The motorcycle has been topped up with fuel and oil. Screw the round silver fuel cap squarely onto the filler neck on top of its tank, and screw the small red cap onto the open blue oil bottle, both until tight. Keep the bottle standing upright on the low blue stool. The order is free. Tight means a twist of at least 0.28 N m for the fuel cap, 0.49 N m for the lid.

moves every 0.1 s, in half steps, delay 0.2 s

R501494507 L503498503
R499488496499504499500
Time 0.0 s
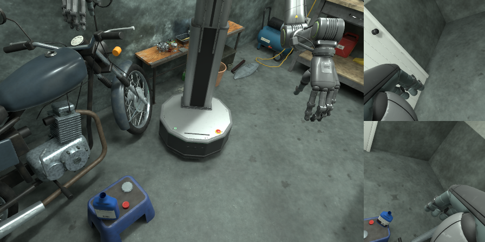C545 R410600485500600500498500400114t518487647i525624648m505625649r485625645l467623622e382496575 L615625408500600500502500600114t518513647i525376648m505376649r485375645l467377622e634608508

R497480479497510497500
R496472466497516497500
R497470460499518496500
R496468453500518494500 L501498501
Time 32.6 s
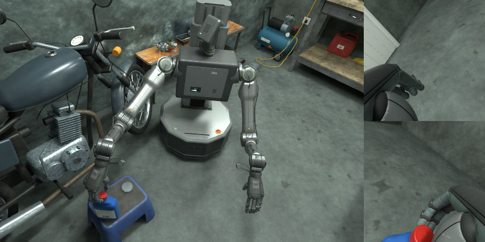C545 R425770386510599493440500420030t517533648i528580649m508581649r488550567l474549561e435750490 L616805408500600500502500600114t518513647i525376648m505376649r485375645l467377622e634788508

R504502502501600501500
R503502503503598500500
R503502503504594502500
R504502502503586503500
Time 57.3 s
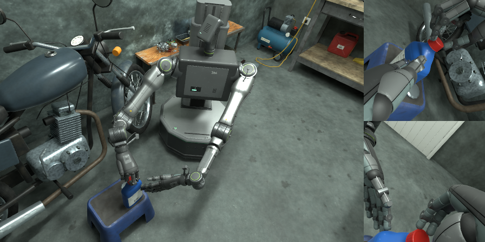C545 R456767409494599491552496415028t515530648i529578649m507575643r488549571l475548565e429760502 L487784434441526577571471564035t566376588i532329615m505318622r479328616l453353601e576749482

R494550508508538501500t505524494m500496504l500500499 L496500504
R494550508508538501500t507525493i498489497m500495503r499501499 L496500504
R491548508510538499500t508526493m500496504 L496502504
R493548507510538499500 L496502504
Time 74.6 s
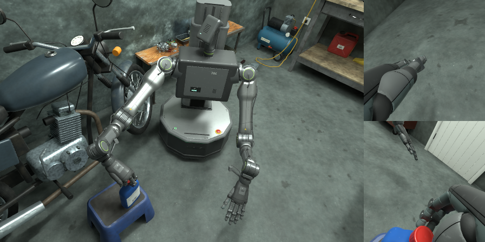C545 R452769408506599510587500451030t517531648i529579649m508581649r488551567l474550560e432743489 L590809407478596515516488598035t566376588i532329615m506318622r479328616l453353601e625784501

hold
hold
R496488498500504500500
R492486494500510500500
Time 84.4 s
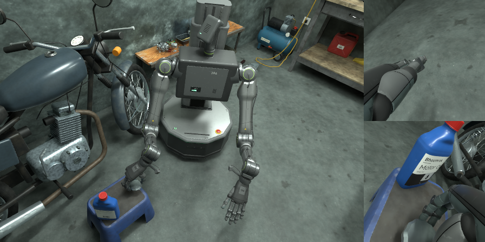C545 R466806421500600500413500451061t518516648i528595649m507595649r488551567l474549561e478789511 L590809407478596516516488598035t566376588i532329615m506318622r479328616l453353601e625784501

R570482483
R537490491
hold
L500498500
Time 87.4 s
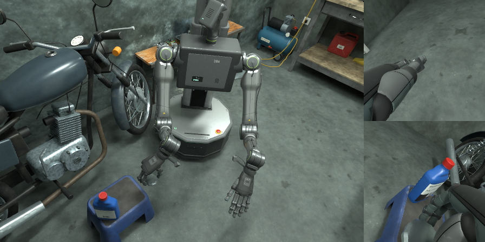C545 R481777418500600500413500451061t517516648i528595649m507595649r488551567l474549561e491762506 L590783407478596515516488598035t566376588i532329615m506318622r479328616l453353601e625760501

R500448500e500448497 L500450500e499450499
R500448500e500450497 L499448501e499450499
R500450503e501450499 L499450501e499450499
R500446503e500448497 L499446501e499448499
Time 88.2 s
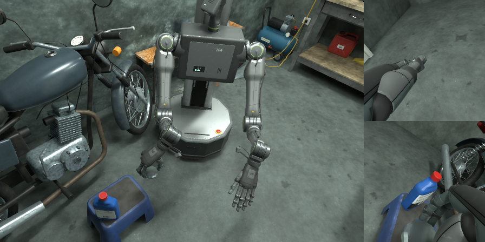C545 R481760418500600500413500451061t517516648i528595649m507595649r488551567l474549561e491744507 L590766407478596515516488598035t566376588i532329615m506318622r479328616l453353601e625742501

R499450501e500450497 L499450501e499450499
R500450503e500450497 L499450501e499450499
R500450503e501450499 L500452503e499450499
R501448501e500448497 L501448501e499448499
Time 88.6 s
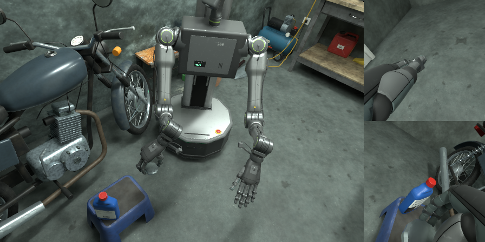C545 R481750418500600500413500451061t517516648i528595649m507595649r488551567l474549561e491735506 L590756407478596515516488598035t566376588i532329615m506318622r479328616l453353601e625733501

R500448500e500448497 L501448501e499448499
R500450500e500448497 L500448500e499448499
R499448501e500448497 L499448501e499448499
R500446503e500448497 L499446501e499448499
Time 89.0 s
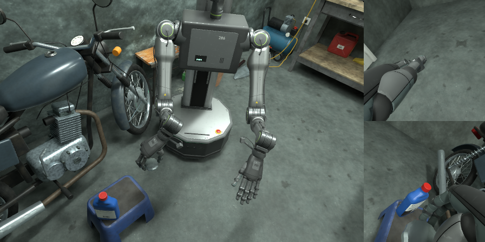C545 R481741418500600500413500451061t517516648i528595649m507595649r488551567l474549561e491726507 L590747407478596515516488598035t566376588i532329615m506318622r479328616l453353601e625724501

R500448503e500448497 L500448503e499448499
R501446501e500448497 L501446501e500448497
R500448500e500448497 L501450501e499448499
R500446500e500446497 L500446500e499448496
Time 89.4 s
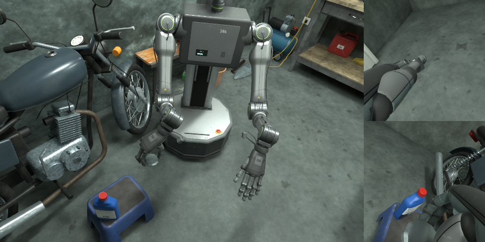C545 R481733418500600500413500451061t517516648i528595649m507595649r488551567l474549561e491717507 L590739407478596515516488598035t566376588i532329615m506318622r479328616l453353601e625715501

R499448501e500448497 L499448501e499448499
R500446503e500448497 L499448501e497448497
R500448503e500448497 L500448503e499448499
R500446503e500448497 L501446501e500448497
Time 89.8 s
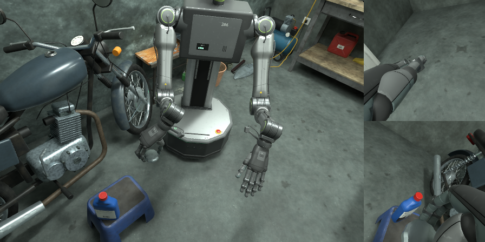C545 R481723418500600500413500451061t517516648i528595649m507595649r488551567l474549561e491708507 L590729407478596515516488598035t566376588i532329615m506318622r479328616l453353601e625705501

R500448503e500448497 L501448501e500448497
R501448501e500448497 L500450500e500448497
R500448500e500448497 L499450501e497448497
R500450500e500448497 L500450503e499450499
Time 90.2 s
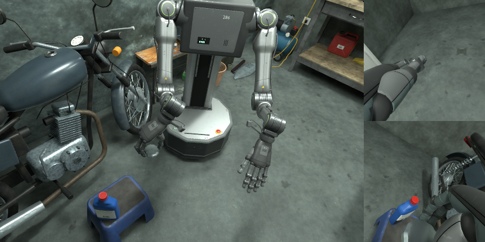C545 R481714418500600500413500451061t517516648i528595649m507595649r488551567l474549561e491699507 L590720407478596515516488598035t566376588i532329615m506318622r479328616l453353601e625696501

R499454501e500450500 L500454503e497450500
R500462503e501454501 L500462503e499454501
R500470503e501464501 L499470501e497464500
R500480503e501476499 L500480500e499476499
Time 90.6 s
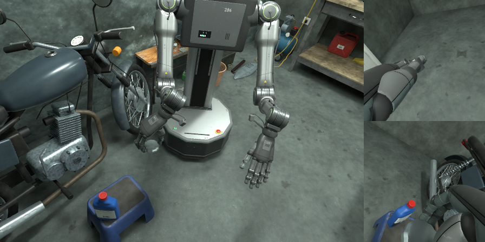C545 R481706418500600500413500451061t517516648i528595649m507595649r488551567l474549561e491690507 L590712407478596515516488598035t566376588i532329615m506318622r479328616l453353601e625687501

R499488501 L501488501
hold
L500494503
R501494501
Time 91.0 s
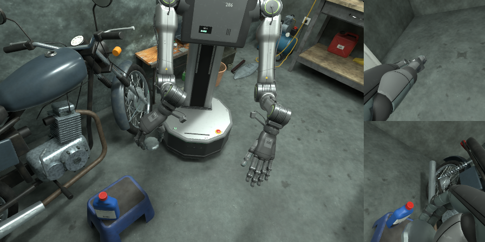C545 R481704418500600500413500451061t517516648i528595649m507595649r488551567l474549561e491687507 L590710407478596515516488598035t566376588i532329615m506318622r479328616l453353601e625685502

hold
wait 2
R500494503
R500490503e500488497 L500490500e499488496
R500482503e500480497 L500480500e499480496
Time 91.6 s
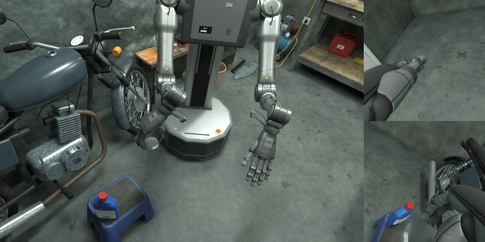C545 R481703418500600500413500451061t517516648i528595649m507595649r488551567l474549561e491687507 L590710407478596515516488598035t566376588i532329615m506318622r479328616l453353601e625685502

R500472500e500470497 L500470503e499470496
R499464501e499462496 L500464503e499464499
R499454501e499454496 L500456503e499454499
R500446503e500448494 L500446503e499448496
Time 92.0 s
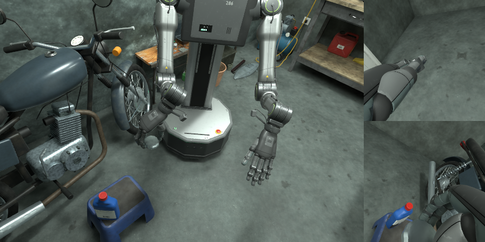C545 R481700418500600500413500451061t517516648i528595649m507595649r488551567l474549561e491683507 L590706407478596516516488598035t566376588i532329615m506318622r479328616l453353601e625680502

R500438503e499444493 L500438503e500444494
R501434501e501442492 L501434501e501444492
R501438501e499444493 L500440500e499444493
R500446503e500446494 L500446500e499446496
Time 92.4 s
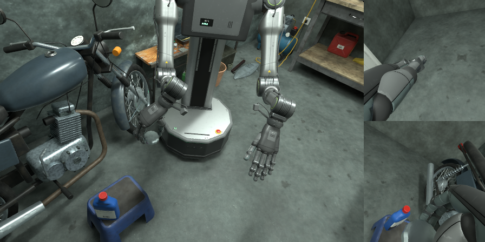C545 R481689418500600500413500451061t517516648i528595649m507595649r488551567l474549561e491673507 L590695407478596515516488598035t566376588i532329615m506318622r479328616l453353601e625671501

R500450503e500448497 L499450501e499448496
R500448503e499448496 L500448503e499448496
R500446503e500448494 L500446503e499448496
R499448501e499448496 L500448503e499448496
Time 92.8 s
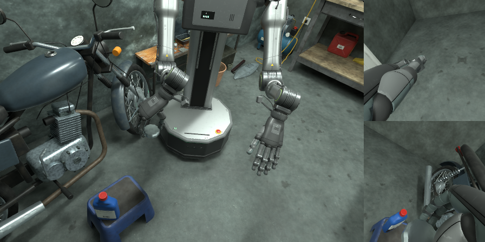C545 R481681418500600500413500451061t517516648i528595649m507595649r488551567l474549561e491664507 L590687407478596515516488598035t566376588i532329615m506318622r479328616l453353601e625662501

R499448501e499446496 L501448501e499448496
R500450500e499446496 L500450503e499448496
R501450501e500448497 L500450503e499448496
R500448503e500448494 L500448503e499448496
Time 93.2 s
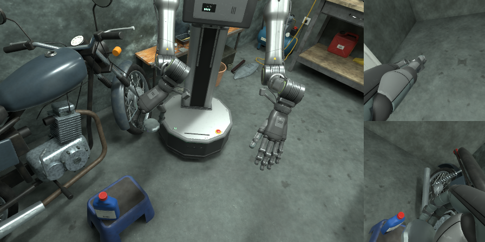C545 R481671418500600500413500451061t517516648i528595649m507595649r488551567l474549561e491655507 L590677407478596515516488598035t566376588i532329615m506318622r479328616l453353601e625653501

R500448503e499448496 L501448501e499448496
R500448503e499448496 L500450500e499448496
R500446503e500448494 L499448501e499448496
R500448503e500448494 L500448503e499448496
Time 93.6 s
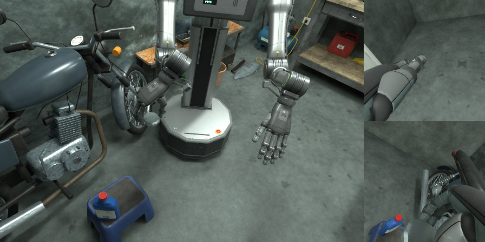C545 R481662418500600500413500451061t517516648i528595649m507595649r488551567l474549561e491646507 L590669407478596515516488598035t566376588i532329615m506318622r479328616l453353601e625644501

R500450503e500448497 L500450503e499448496
R500450503e500448497 L500450503e499448496
R500448503e500446494 L500448503e499448496
R501450501e500448494 L500450503e499448496
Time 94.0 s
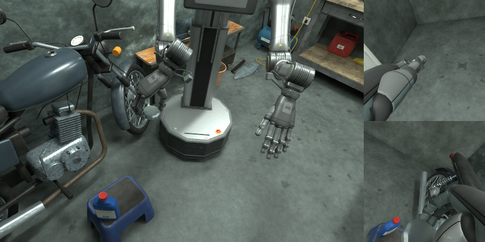C545 R481653418500600500413500451061t517516648i528595649m507595649r488551567l474549561e491637507 L590660407478596515516488598035t566376588i532329615m506318622r479328616l453353601e625635501

R500450500e500448494 L500450503e499448496
R500450503e499448496 L500452503e499448496
R500448503e499446496 L499448501e499446496
R500446503e499446496 L500448503e499446496
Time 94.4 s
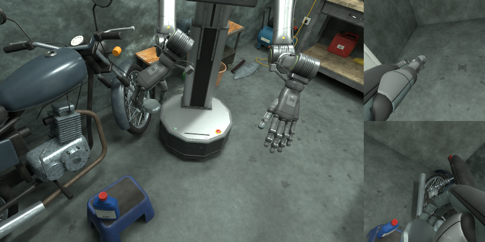C545 R481645418500600500413500451061t517516648i528595649m507595649r488551567l474549561e491629507 L590651407478596516516488598035t566376588i532329615m506318622r479328616l453353601e625626501

R500446503e500446494 L500446503e500446494
R500446503e500446494 L501446501e500446494
R500448503e499446496 L501448501e500446494
R500450503e499446496 L500450503e499446496
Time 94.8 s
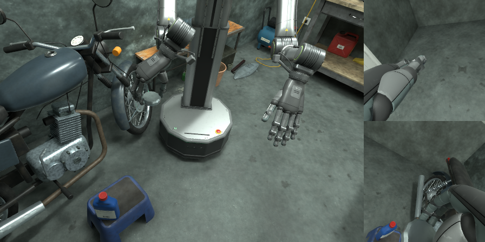C545 R481635418500600500413500451061t517516648i528595649m507595649r488551567l474549561e491619507 L590642407478596516516488598035t566376588i532329615m506318622r479328616l453353601e625617501

R500454503e500448497 L500454503e497448497
R500462503e500452500 L500462503e497452500
R500470503e500462497 L500470503e497462497
R500480503e500476497 L500480503e497476497
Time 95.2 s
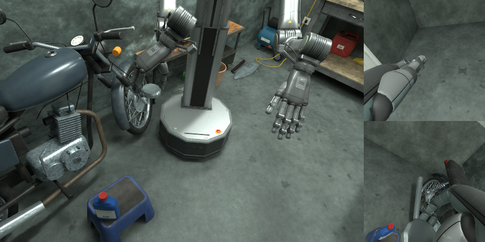C545 R481627418500600500413500451061t517516648i528595649m507595649r488551567l474549561e491611507 L590633407478596515516488598035t566376588i532329615m506318622r479328616l453353601e625608502

hold
hold
hold
R471488483504498502500
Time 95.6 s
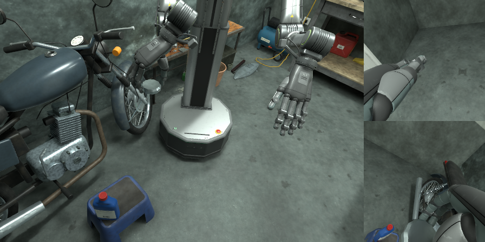C545 R481624418500600500413500451061t517516648i528595649m507595649r488551567l474549561e491608508 L590630407478596515516488598035t566376588i532329615m506318622r479328616l453353601e625606502

R440482465510496505500t503534493m500483497
R405474448517494504500
R387470442521494503500
R376460444523494499500
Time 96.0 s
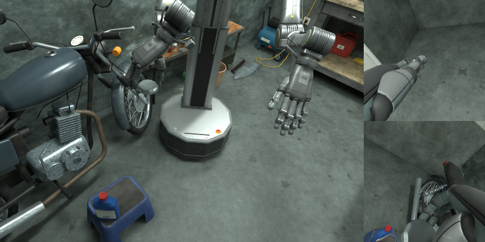C545 R474623414498600504413501450061t518516648i528595649m507595649r488551567l474549561e482603501 L590630407477596515516488598035t566376588i532329615m506318622r479328616l453353601e625606502

R374454451526496496500
R372446464526498490500
R371440475525500486500
R369436491522502480500
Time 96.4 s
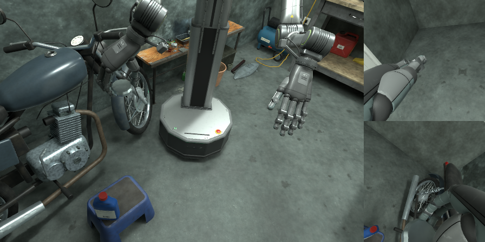C545 R452617404499598521415510448061t518516648i528595649m507595649r488551567l474549561e464585488 L590630407478596515516488598035t566376588i532329615m506318622r479328616l453353601e625606502

R369432503521504476500
R373430519517506471500
R376428532513508467500
R380430545508508464500
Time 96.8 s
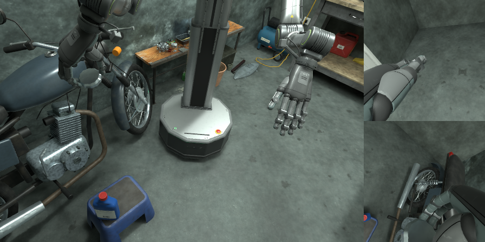C545 R426604403515592537418532453061t518516648i528595649m507595649r488551567l474549561e447564480 L589630407478596515516488598035t566376588i532329615m506318622r479328616l453353601e625606502

R382432557504508462500
R384438568498508464500
R386446577494508466500
R389458583488508471500
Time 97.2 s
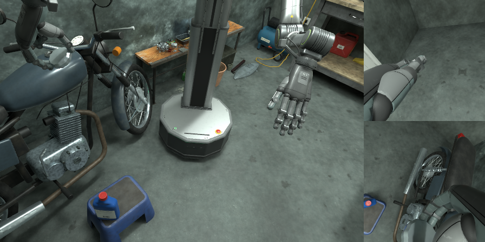C545 R405593412538584539426553459061t518516648i528595649m507595649r488551567l474549561e430547484 L589630407478596515516488598035t566376588i532329615m506318622r479328616l453353601e625606502

R388468588484506476500
R391480591484504485500
R392492596484502491500
R399504597483502499500
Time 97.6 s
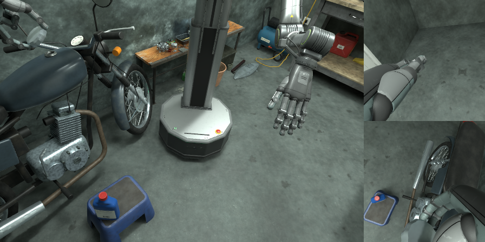C545 R387587424551580532433560457061t518516648i528595649m507595649r488551567l474549561e411543498 L589630407478596515516488598035t566376588i532329615m506318622r479328616l453353601e625606502

R405514601483502505500
R414524603484502512500
R423532600486502515500
R438540595486502518500
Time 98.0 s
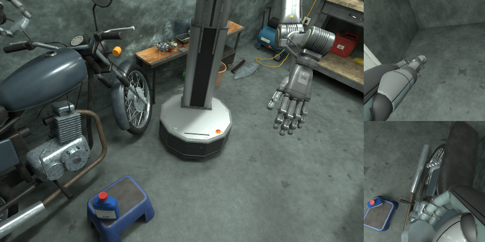C545 R368589441552583523432556452061t518516648i528595649m507595649r488551567l474549561e396547520 L589630407478596516516488598035t566376588i532329615m506318622r479328616l453353601e625606502

R449544590489502518500
R459548587489502518500
R467550583489502518500t501534493m500483496
R474552582489502518500
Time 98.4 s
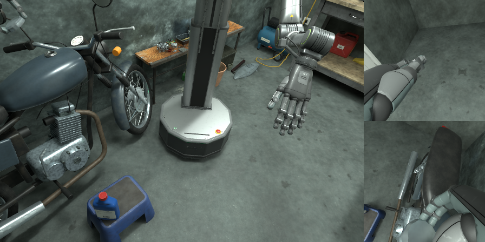C545 R355597458542589516426544448061t518516648i528595649m507595649r488551567l474549561e386550544 L589630407478596516516488598035t566376588i532329615m506318622r479328616l453353601e625606502

R478554584489502518500
R484554584489504515500
R486554584489504515500
R486550584489504515500
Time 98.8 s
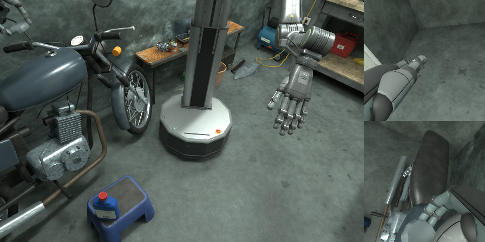C545 R349609474530595509421530447061t517516648i528595649m507595649r488551567l474549561e382546566 L589630407478596516516488598035t566376588i532329615m506318622r479328616l453353601e625605502

R486546584486504515500
R488542586486504515500
R489540587485502513500
R488534589485500513500
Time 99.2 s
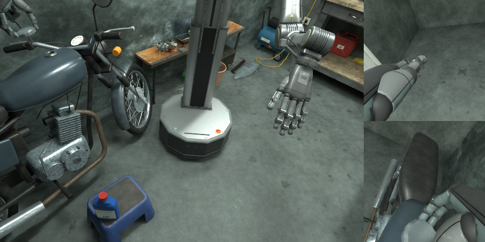C545 R346618486522597501418520447061t517516648i528595649m507595649r488551567l474549561e380538583 L589630407478596516516488598035t566376588i532329615m506318622r479328616l453353601e625605502

R488532589484498512500
R490526579485498510500 L501498501
R492522569487498509500
R496514547
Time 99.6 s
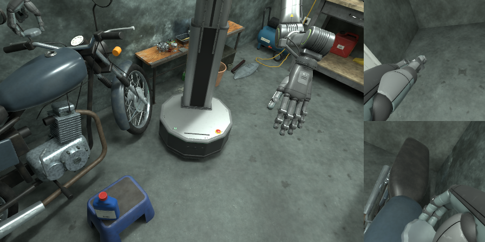C545 R343625501514599492417507445061t517516648i528595649m507595649r488551567l474549561e380528594 L589630407478596516516488598035t566376588i532329615m506318622r479328616l453353601e625605502

R501506526
R502498509499500501500
R503496503
hold
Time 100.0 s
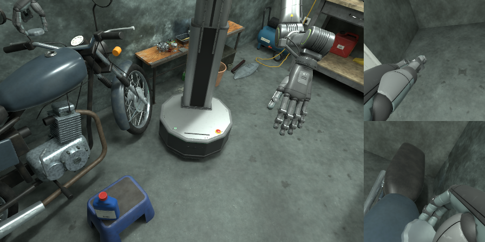C545 R341628508511599487417502444061t517516648i528595649m507595649r488551567l474549561e381526598 L589630407478596515516488598035t566376588i532329615m506318622r479328616l453353601e625605501

hold
R511516509500496500500
R519546515499490501500
R524572521499486501500
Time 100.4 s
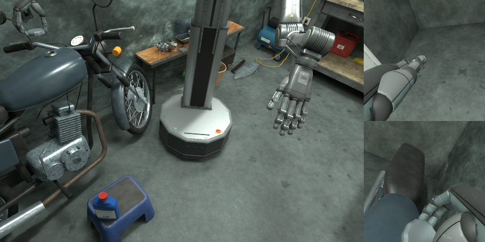C545 R341628508511599487417502444061t517516648i528595649m507595649r488551567l474549561e381527598 L589630407478596515516488598035t566376588i532329615m506318622r479328616l453353601e625605501

R526582523498484504500
R524572518498486504500
R521556511499490501500
R514542506
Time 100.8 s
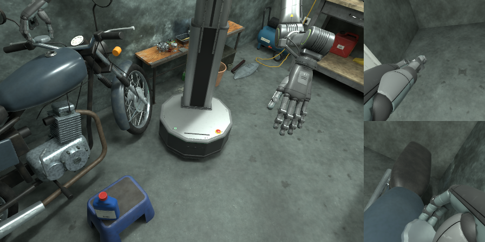C545 R345641512511599488422501437061t517516648i528595649m507595649r488551567l474549561e385544605 L589630407478596515516488598035t566376588i532329615m506318622r479328616l453353601e625605502

R508534501
R507528499
R504522499
R504514499
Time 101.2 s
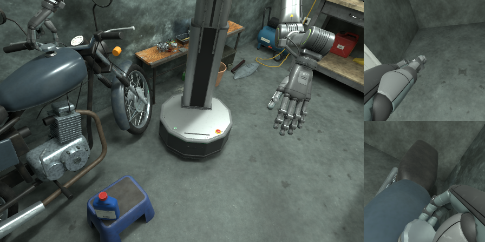C545 R347650512511599487424500435061t517516648i528595649m507595649r488551567l474549561e388554606 L589630407478596515516488598035t566376588i532329615m506318622r479328616l453353601e625605501

R504510499
R501506501
R500508503
R500510503
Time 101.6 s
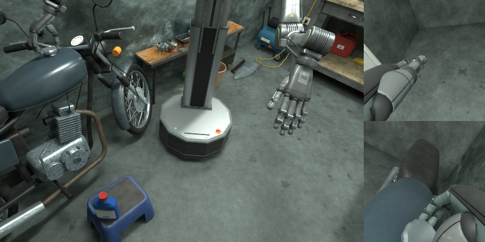C545 R348652512511599487424500435061t518516648i528595649m507595649r488551567l474549561e388557605 L590630407478596515516488598035t566376588i532329615m506318622r479328616l453353601e625605501

R502510506
R504510504
R505510503
R504510502
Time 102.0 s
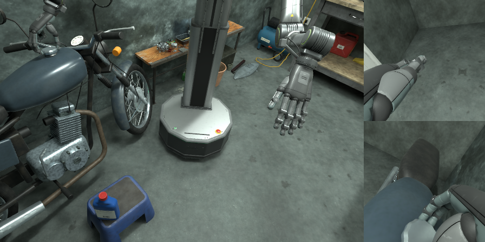C545 R348652512511599487424500435061t518516648i528595649m507595649r488551567l474549561e388557605 L590630407478596515516488598035t566376588i532329615m506318622r479328616l453353601e625605501

R503510503
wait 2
R501502504
R501494504
R501492504
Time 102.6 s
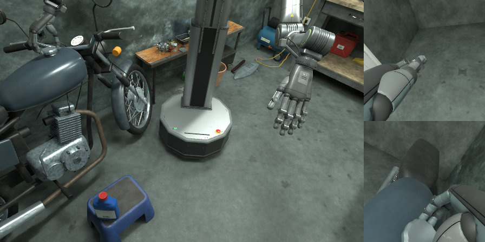C545 R348652512511599488424500435061t518516648i528595649m507595649r488551567l474549561e388557605 L590630407478596515516488598035t566376588i532329615m506318622r479328616l453353601e625605501

R501490504
hold
hold
R503496503
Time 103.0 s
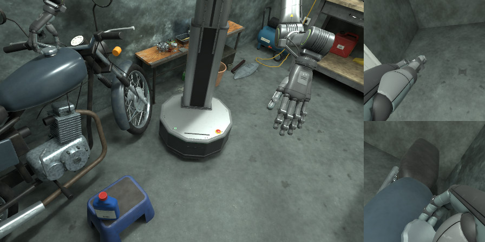C545 R348652512511599487424500435061t518516648i528595649m507595649r488551567l474549561e388556606 L589630407478596516516488598035t566376588i532329615m506318622r479328616l453353601e625605501

R504500502500504500500
R504504502500508500500
R504504502500512500500
R504504502501520499500
